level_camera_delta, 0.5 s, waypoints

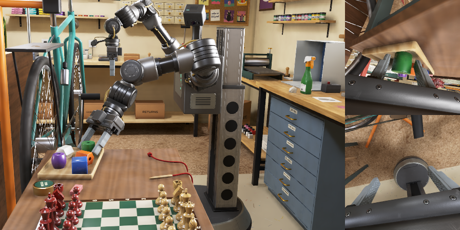R -276 216 1794, 0 100 0, -13 0 99, 110. L -243 367 1105, -43 71 -57, 80 0 -60, 55. Camera 393, 1 23 97, 100 -3 0

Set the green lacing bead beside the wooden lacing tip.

R500500500 L500501500500500500446
